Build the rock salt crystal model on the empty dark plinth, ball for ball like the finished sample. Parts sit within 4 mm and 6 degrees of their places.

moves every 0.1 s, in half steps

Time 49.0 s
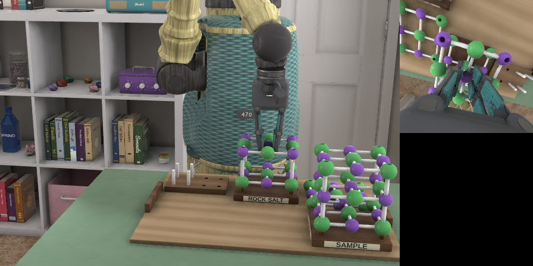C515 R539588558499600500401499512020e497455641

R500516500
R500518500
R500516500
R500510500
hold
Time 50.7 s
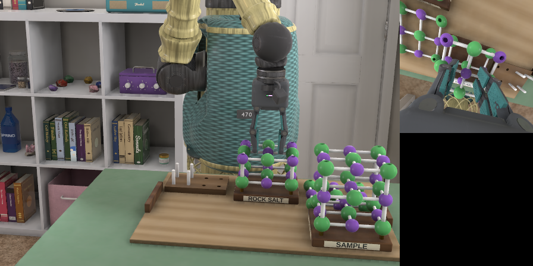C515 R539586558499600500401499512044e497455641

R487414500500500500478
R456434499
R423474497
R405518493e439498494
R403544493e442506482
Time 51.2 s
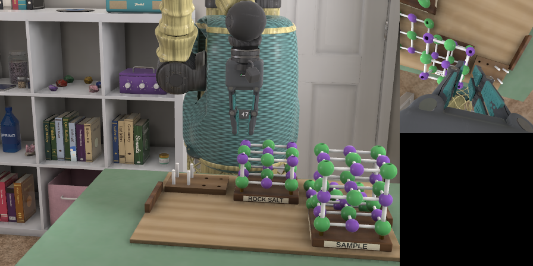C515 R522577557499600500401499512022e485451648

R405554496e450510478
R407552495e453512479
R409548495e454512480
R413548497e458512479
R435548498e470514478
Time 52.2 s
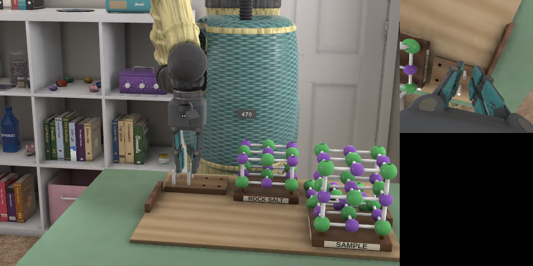C515 R493598555499600500401499512022e468457637

hold
R500500500
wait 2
R500514500
R500528500
R500532500
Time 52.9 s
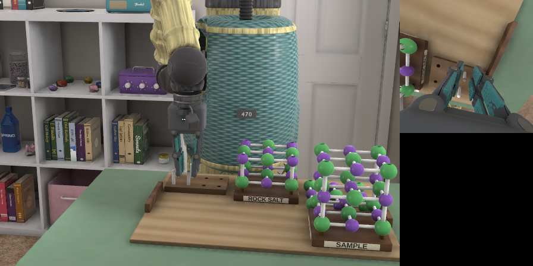C515 R493601555499600500401499512022e469458635

R501522502
R500510503
hold
hold
R500500500500500500478
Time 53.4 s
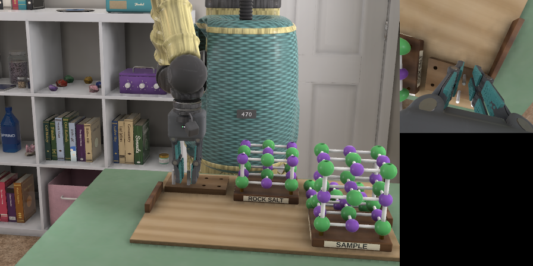C515 R493605555499600500401499512022e470459633

hold
hold
hold
hold
hold
R501484502
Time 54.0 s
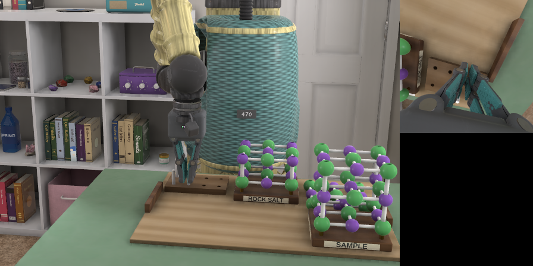C515 R493605555499600500401499512007e469459633

R503464500
R503436500
R504416499
R515408496
R531410491e504480540
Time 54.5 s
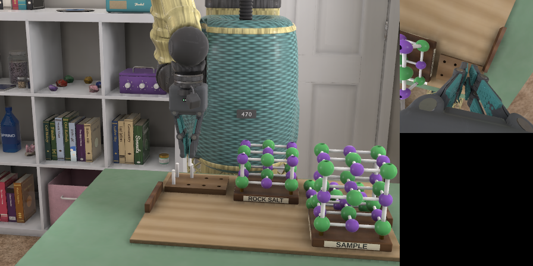C515 R494587555499600500401499512007e468453644

R556430484e520490519
R577450478e540498499
R590472472e553504483
R595484471e555510477
R596490473e557512475
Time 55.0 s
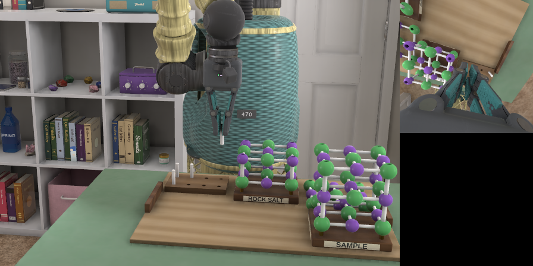C515 R512575550498600500401498512007e480452644

R596490473e557514475
R596488473e557516475
R594488474e555518477
R590490475e551518478
R581494477499502498500e547520478
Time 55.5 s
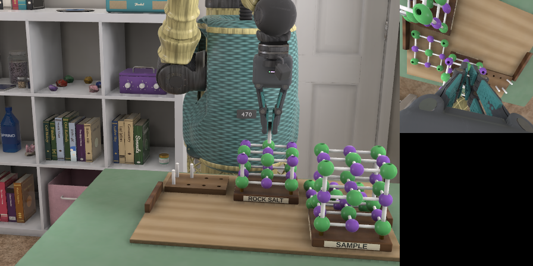C515 R540572542498600500401498512007e496457637

R564504480
R543516487
R523520494
R509518498
hold
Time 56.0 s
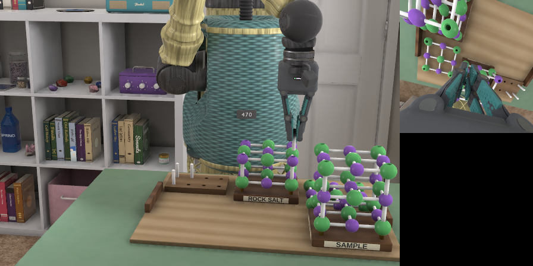C515 R551575539499600500401499512007e503461633

R500502500
hold
hold
R498504501
R498510501
R498514501
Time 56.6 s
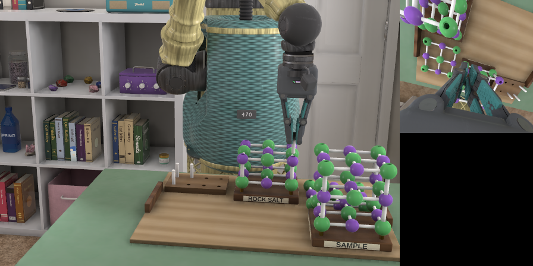C515 R551577539499600500401499512007e503461633

R500516500
R500518500
R500516500
R501510502
hold
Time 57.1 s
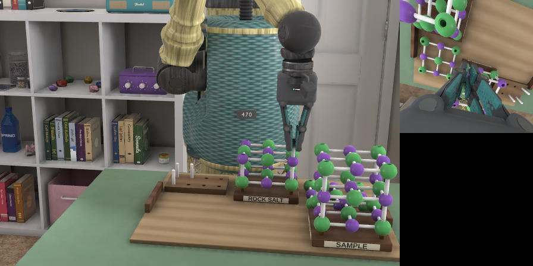C515 R551580539499600500401499512007e503462631

hold
hold
R500502500500500500515
hold
hold
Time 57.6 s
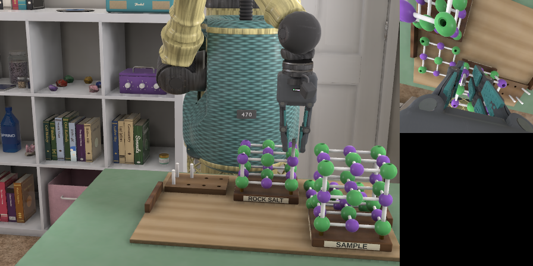C515 R551581539499600500401499512022e503462631

hold
hold
hold
R500484500
R498462501
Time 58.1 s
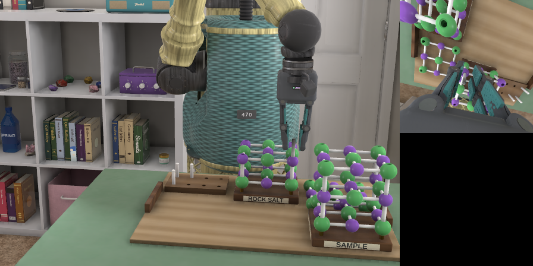C515 R551578539499600500401499512022e503462632

R497434502
R489420506
R464446519
R435486534
R418522542
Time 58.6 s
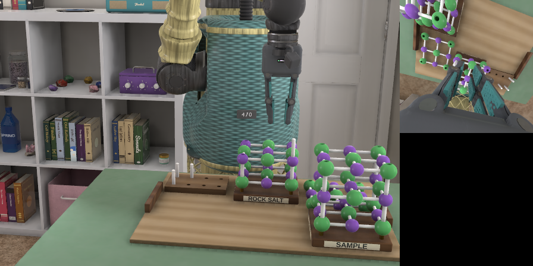C515 R541567544499600499401499512022e496455640

R417540543
R421548542
R421548542e452490513
R418546542
R418546542
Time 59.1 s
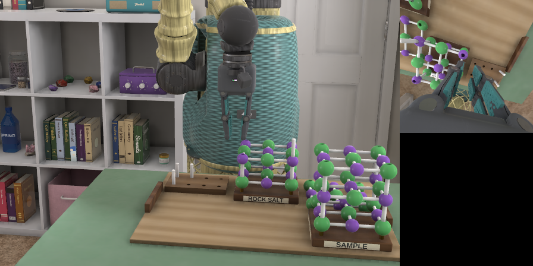C515 R518580555500600500401500512022e483452645

R421546542
R423546541
R424544539
R430542535
R448540528
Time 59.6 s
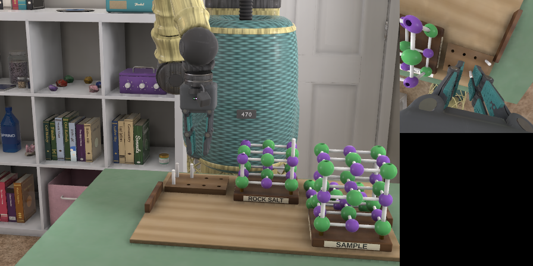C515 R498592566500600500401500512022e472451648

R466540519
R483534508
R494524502
hold
R501502502
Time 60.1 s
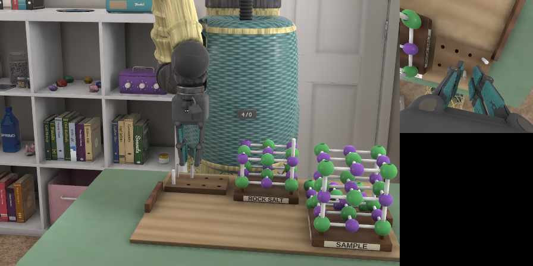C515 R494598568499600500401499512022e470452645

hold
hold
R500514500
R500528500
R500530500
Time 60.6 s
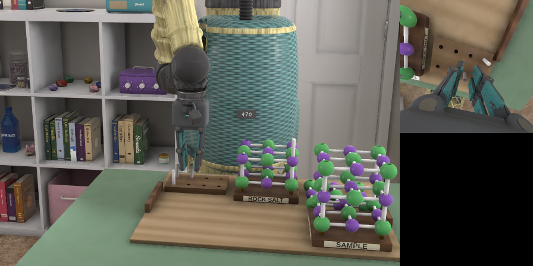C515 R495602568499600500401499512022e471453643

R500522500
R500510500
hold
hold
R500500500500500500478
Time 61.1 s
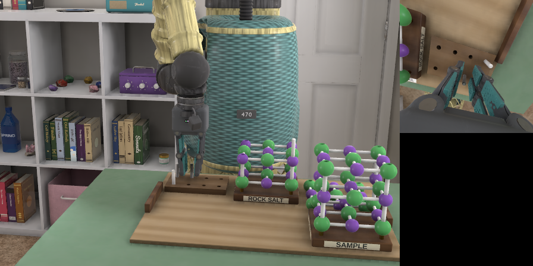C515 R494605568499600500401499512021e472454641

hold
hold
hold
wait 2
R501484502e492496509
R501464502e487488523
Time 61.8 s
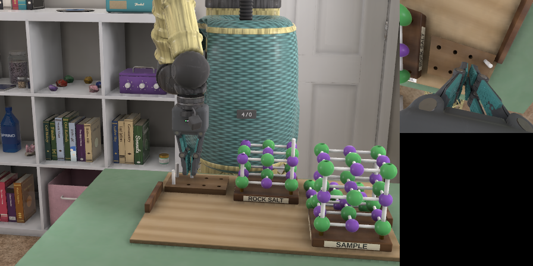C515 R494604568499600500401499512007e471454641

R500436500e485480542
R504416499e488476556
R517408499e495476558
R533412500e506478549
R557430498e523484533
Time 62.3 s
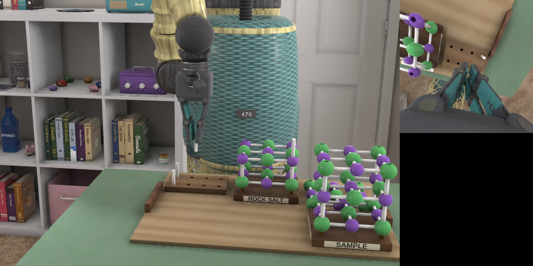C515 R498582567499600500401499513007e469448655

R580450498e541492516
R593470495e552498502
R597484497e555502495
R600490498e555504489
R600490498
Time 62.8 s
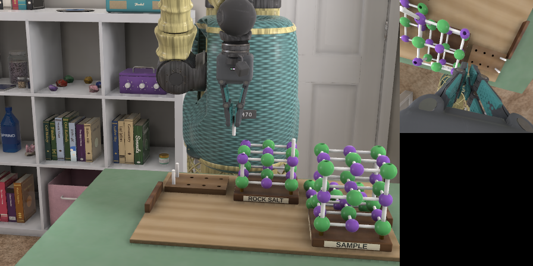C515 R522574567499600500401499513007e484447657

R600488498
R597488497
R590490498
R583494498
R566504499
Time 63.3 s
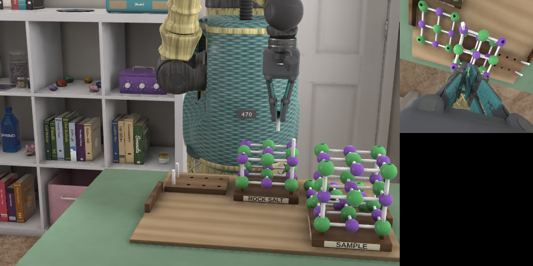C515 R548571566499600500401499513007e499449655

R547514498
R524520499
R507518499
R500512500
hold
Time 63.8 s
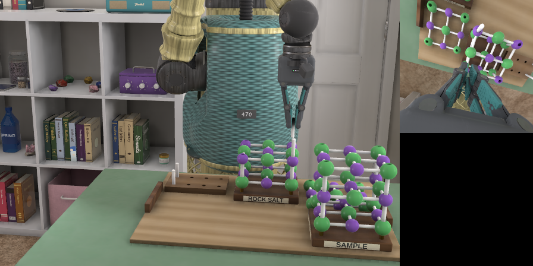C515 R554575566499600500401499513007e504451652

hold
hold
R498504501
R498508501
R500512500
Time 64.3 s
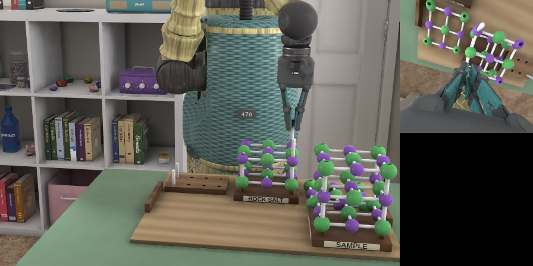C515 R554577566499600500401499513007e504451652

R500516500
R500518500
R500518500
R500510500
hold
